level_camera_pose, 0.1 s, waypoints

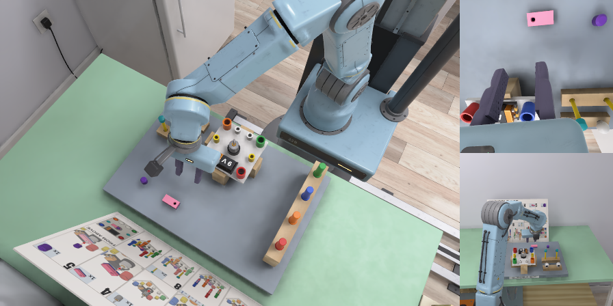R -105 733 284, -15 93 -33, -91 -1 40, 35. Camera 852, 1 91 41, 100 -1 0
R474683321485593467409499540035

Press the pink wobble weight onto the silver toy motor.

R463690313481593468413499549035
